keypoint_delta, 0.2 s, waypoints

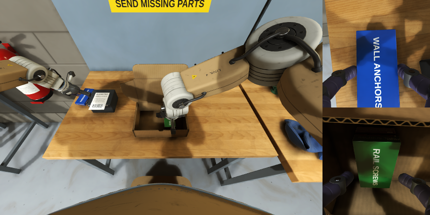R 42 506 328, -1 91 42, -100 0 -1, 64, tips 0 -41 146, 0 40 147. L -453 527 486, 5 91 42, 99 0 -12, 52, tips 0 36 146, 0 -33 146. Base. Head 0 53. Camera 556, 0 80 60, 100 0 0

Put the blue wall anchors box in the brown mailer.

R500457494495500499504501497t500500500i500501500 L498460488487500503516500500t500489498i500515497
